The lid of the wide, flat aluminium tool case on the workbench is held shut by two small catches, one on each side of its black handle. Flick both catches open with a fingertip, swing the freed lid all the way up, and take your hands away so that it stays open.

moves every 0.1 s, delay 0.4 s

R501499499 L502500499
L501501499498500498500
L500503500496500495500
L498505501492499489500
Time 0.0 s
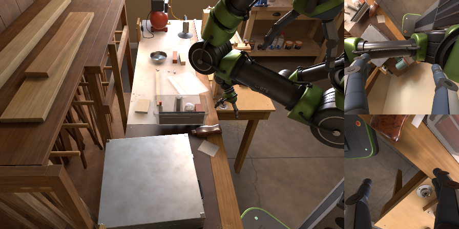C544 R588754524500600500428500570126t500425646i512574647m488574647e634668480 L572569376500600500572500430126t500575645i512426647m488426647e530590411

L497507502488499484500
L495509504484498479500
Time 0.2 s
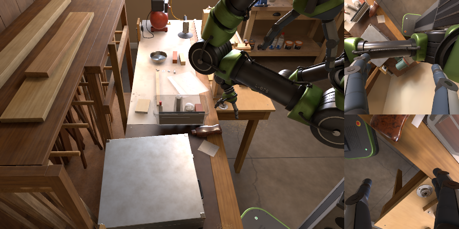C544 R588754524500600500428500570126t500425646i512574647m488574647e634668480 L572569376500600500572500430126t500575645i512426647m488426647e530590411

L494510505480498475500
L493510507477497472500
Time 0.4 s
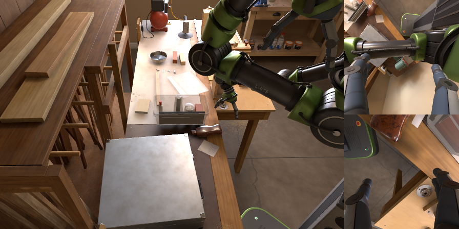C544 R588754524500600500428500570126t500425646i512574647m488574647e634668480 L572570376502600498572497430126t500575645i512426647m488426647e530591411

L492509508475496470500
L491509510474496469500
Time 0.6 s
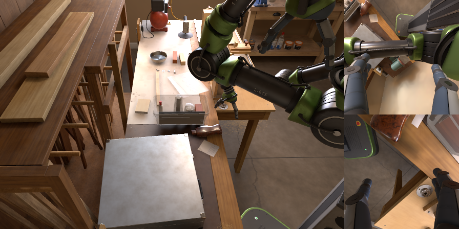C544 R588754524500600500428500570126t500425646i512574647m488574647e634668480 L572571376511599492572486432126t500575645i512426647m488426647e529596411

L491509511473496468500
L490510512473496468500
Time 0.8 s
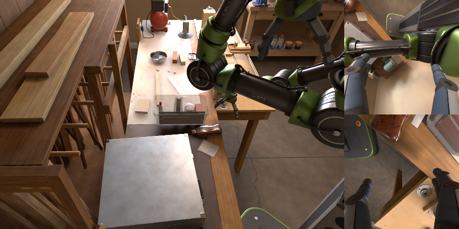C544 R588754524500600500428500570126t500425646i512574647m488574647e634668480 L571572377524595481570470435126t500575645i512426647m488426647e529605411

L489510513473496468500
L488510513473497468500
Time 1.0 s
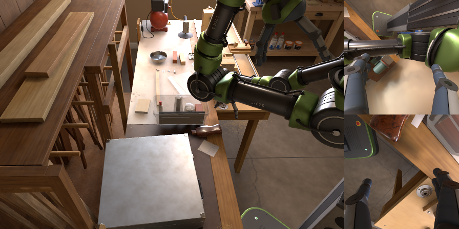C544 R588754524500600500428500570126t500425646i512574647m488574647e634668480 L570574378539587470565451442126t500575645i512426647m488426647e531616410

L487510513473498468500
L486511513473499468500
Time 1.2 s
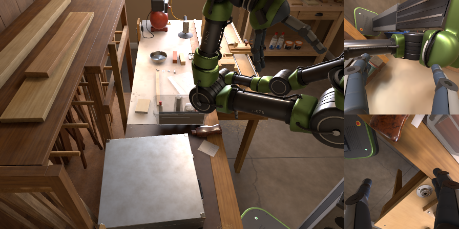C544 R588754524500600500428500570126t500425646i512574647m488574647e634668480 L569575380553574459556433451126t500575645i512426647m488426647e533628409

L485512513474499467500
L484513513475500467500
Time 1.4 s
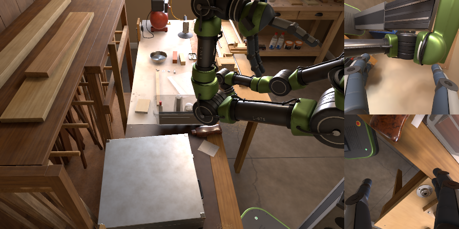C544 R588754524500600500428500570126t500425646i512574647m488574647e634668480 L567576382565558450544418463126t500575645i512426647m488426647e536640406

L483513513475500466500
L482514513475500466500
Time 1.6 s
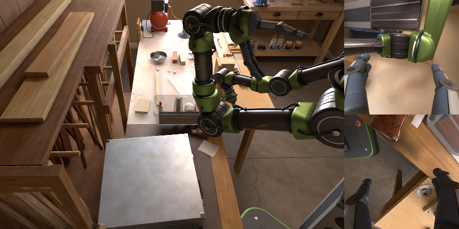C544 R588754524500600500428500570126t500425646i512574647m488574647e634668480 L565577384574538444530408476126t500575645i512426647m488426647e541651402

L481515514475500466500
L479515515475500466500
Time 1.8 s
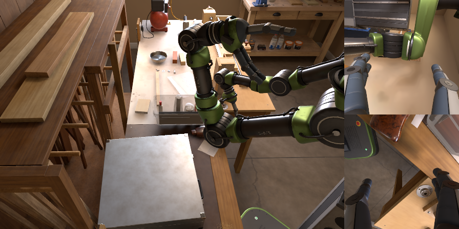C544 R588754524500600500428500570126t500425646i512574647m488574647e634668480 L563578386579517441513401490126t500575645i512426647m488426647e547661398

L478516516475500467500
L477517517475500467500
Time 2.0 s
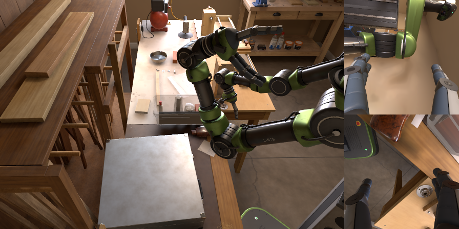C544 R588754524500600500428500570126t500425646i512574647m488574647e634668480 L560580388580495440496400503126t500575645i512426647m488426647e554670393

L476519518475500467500
L474521519475500466500
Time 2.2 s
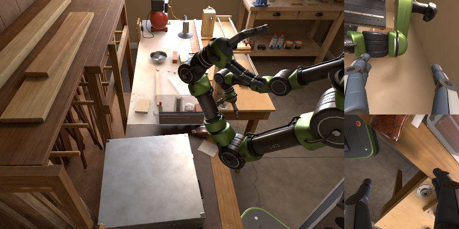C544 R588754524500600500428500570126t500425646i512574647m488574647e634668480 L557581390577473442478404516126t500575645i512426647m488426647e561678387

L473523520475500466500
L472525521475500466500
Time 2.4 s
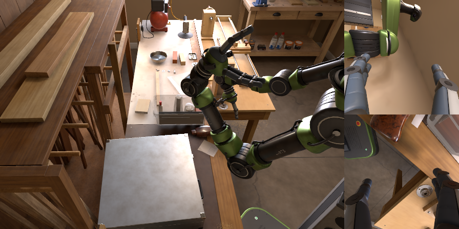C544 R588754524500600500428500570126t500425646i512574647m488574647e634668480 L554583393570452447462412529126t500575645i512426647m488426647e569684381

L472528521475500466500
L471531522475500466500
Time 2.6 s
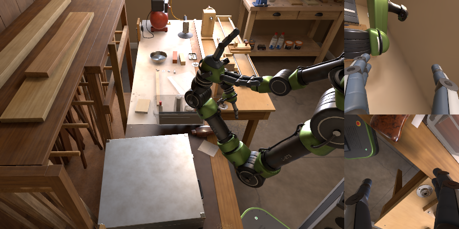C544 R588754524500600500428500570126t500425646i512574647m488574647e634668480 L549585396560434455448425540126t500575645i512426647m488426647e577689375

L471535522475500466500
L471539522475500466500
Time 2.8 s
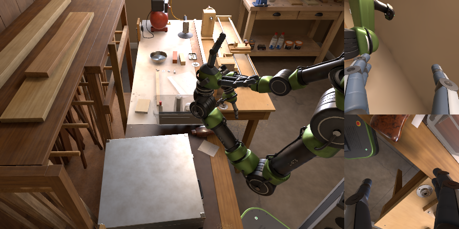C544 R588754524500600500428500570126t500425646i512574647m488574647e634668480 L545588399547419465436441549126t500575645i512426647m488426647e586692369

L471542521475500466500
L472546520475499467500
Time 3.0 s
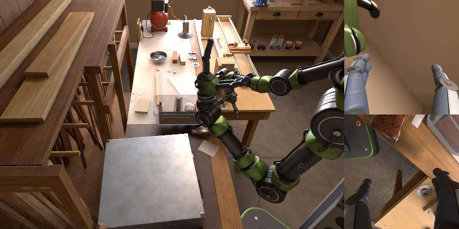C544 R588754524500600500428500570126t500425646i512574647m488574647e634667480 L540592403532408476427460555126t500575645i512426647m488426647e593694363

L473550519475499467500
L474555517476499467500
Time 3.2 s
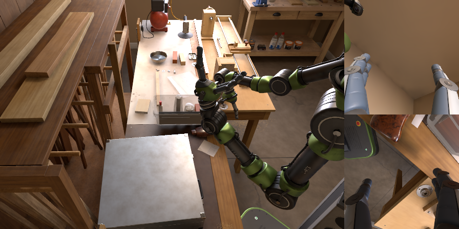C544 R588754524500600500428500570126t500425646i512574647m488574647e634667480 L535597407515402489422482559126t500575645i512426647m488426647e601695358

L476558514476499466500
L478562510476499466500
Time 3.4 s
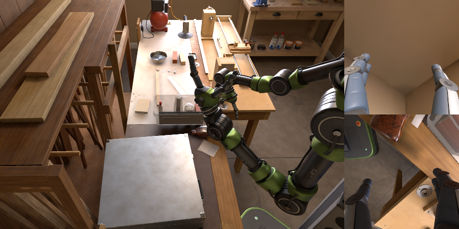C544 R588754524500600500428500570126t500425646i512574647m488574647e634667480 L530604411497400502420504560126t500575645i512426647m488426647e607695353

L480565506476498466500
L482567501477498466500
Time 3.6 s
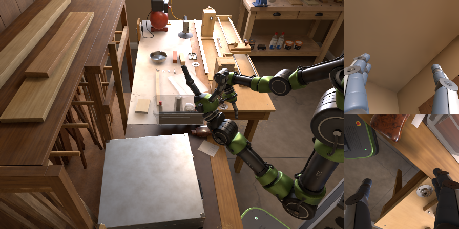C544 R588754524500600500428500570126t500425646i512574647m488574647e633667480 L525611414480403515422525558126t500575645i512426647m488426647e613695348

L484569497479497466500
L485571490481496466500
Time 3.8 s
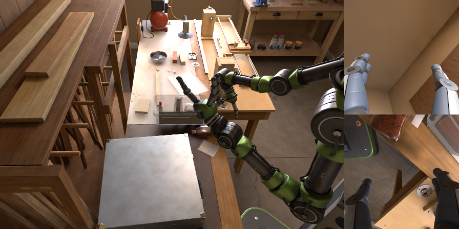C544 R588754524500600500428500570126t500425646i512574647m488574647e633667480 L521620417464411527428545553126t500575645i512426647m488426647e617694345

L487571485484495465500
L489570478486493465500
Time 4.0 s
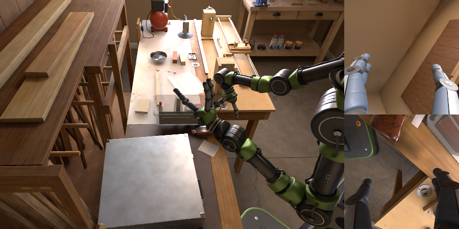C544 R588754524500600500428500570126t500425646i512574647m488574647e633667480 L517631418449423537437563546126t500575645i512426647m488426647e622693342

L492568474489491465500
L495565470491489467500
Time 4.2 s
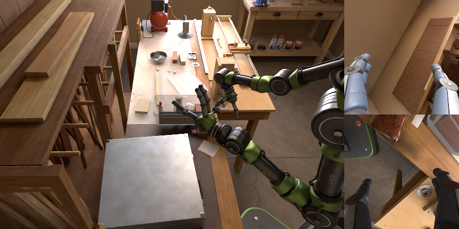C544 R588754524500600500428500570126t500425646i512574647m488574647e633667480 L514641418436437544449578537126t500575645i512426647m488426647e625692340

L498561468493487469500
L500556467495486471500
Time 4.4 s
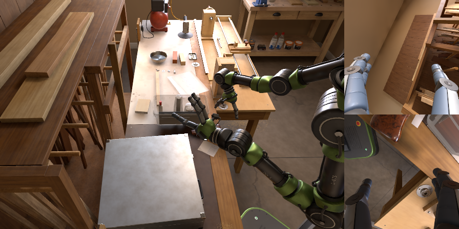C544 R588754524500600500428500570126t500425646i512574647m488574647e633667480 L511653416425454547464589528126t500575645i512426647m488426647e627691339

L502552466496485473500
L504548466496485475500
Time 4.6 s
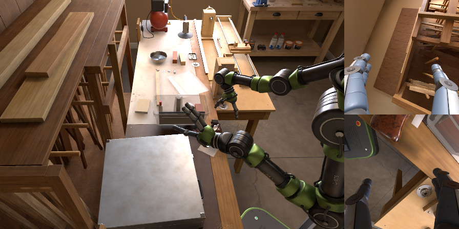C544 R588754524500600500428500570126t500425646i512574647m488574647e633667480 L510664413416471546479595521126t500575645i512426647m488426647e629690339

L507546467496486477500
L509543468496486479500
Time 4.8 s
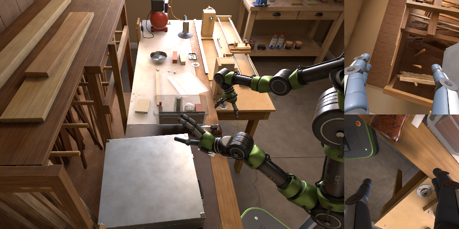C544 R588754524500600500428500570126t500425646i512574647m488574647e633667480 L509673408410487541494598517126t500575645i512426647m488426647e630690338

L511541470496486480500
L513539471495486480500
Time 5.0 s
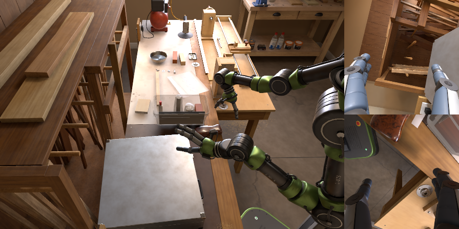C544 R588754524500600500428500570126t500425646i512574647m488574647e633667480 L509682403406501534506599514126t500575645i512426647m488426647e631690339

L514538472495487481500
L516537473494488481500
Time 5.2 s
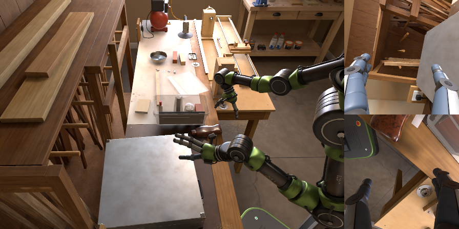C544 R588754524500600500428500570126t500425646i512574647m488574647e633667480 L510689398405513527517598513126t500575645i512426647m488426647e632690339

L517536474494488482500
L519534475494490482500
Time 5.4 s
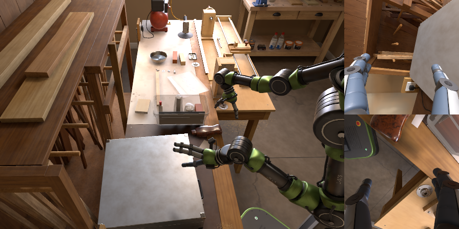C544 R588754524500600500428500570126t500425646i512574647m488574647e633667480 L511696393405524520526596513126t500575645i512426647m488426647e633690339

L520532477493491482500
L520529480493493483500
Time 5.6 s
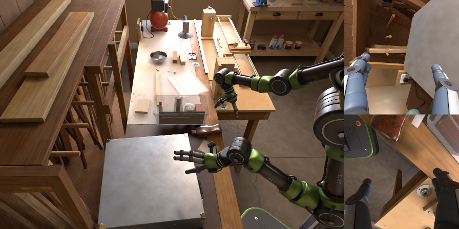C544 R588754524500600500428500570126t500425646i512574647m488574647e633667480 L513702389407534513535593512126t500575645i512426647m488426647e633690339

L519526484493494484500
L517521487494496487500
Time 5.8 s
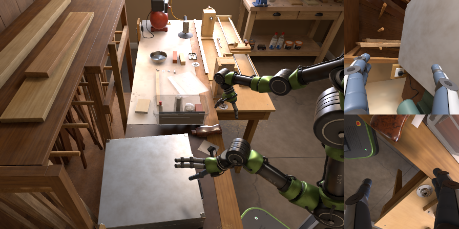C544 R588754524500600500428500570126t500425646i512574647m488574647e633667480 L516708385410543506543590511126t500575645i512426647m488426647e633690340

L514516490495497489500
L510510494
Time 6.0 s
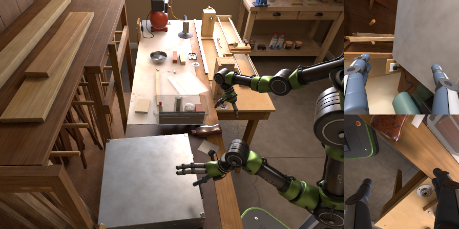C544 R588754524500600500428500570126t500425646i512574647m488574647e633667480 L519713381414551500551586510126t500575645i512426647m488426647e633690340

L506505496498499495500
hold
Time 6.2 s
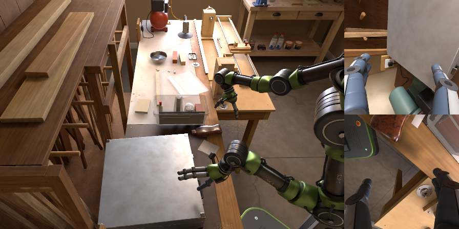C544 R588754524500600500428500570126t500425646i512574647m488574647e633667480 L522717378419558496557581509126t500575645i512426647m488426647e632690340

hold
hold
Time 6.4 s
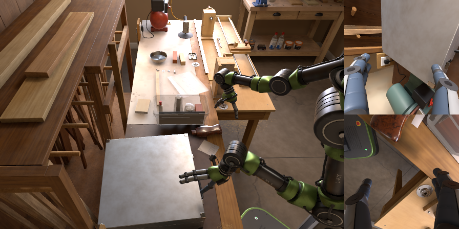C544 R588754524500600500428500570126t500425646i512574647m488574647e633667480 L524720377422562493562578507126t500575645i512426647m488426647e632690341

hold
hold
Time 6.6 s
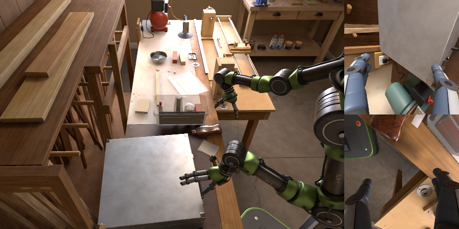C544 R588754524500600500428500570126t500425646i512574647m488574647e633667480 L524721376423564492563577507126t500575645i512426647m488426647e631690341

hold
hold
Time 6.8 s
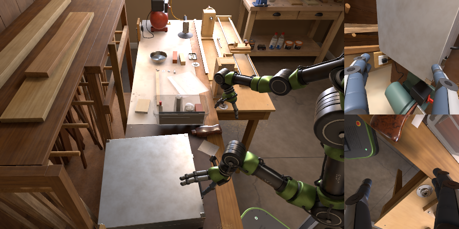C544 R588754524500600500428500570126t500425646i512574647m488574647e633667480 L525721376424565492564576507126t500575645i512426647m488426647e631690341

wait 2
Lt500505497i500495497m500495497
Lt500515492i500485492m500485492
Lt500523485i500477486m500477486
Lt500522484i500477485m500477485
Lt500515488
hold
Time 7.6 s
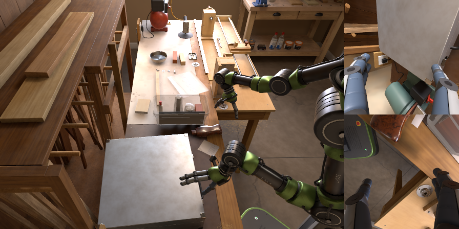C544 R588754524500600500428500570126t500425646i512574647m488574647e633667480 L525721376424565492564576507126t500576645i512425646m488425646e631690341

Li500497497m500497497
hold
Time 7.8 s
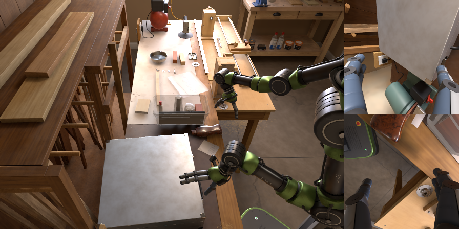C544 R588754524500600500428500570126t500425646i512574647m488574647e633667480 L525721376424565492564576507126t500588638i512413640m488413640e631690341

L499501498
L491507496
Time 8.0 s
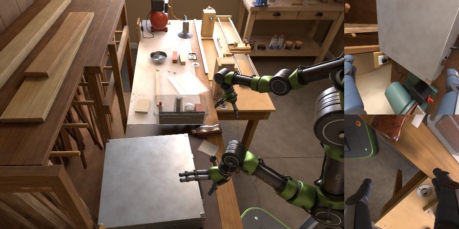C544 R588754524500600500428500570126t500425646i512574647m488574647e633667480 L525721376424565492564576507126t500600629i512401631m488401631e631690341

L483514494
L480521494
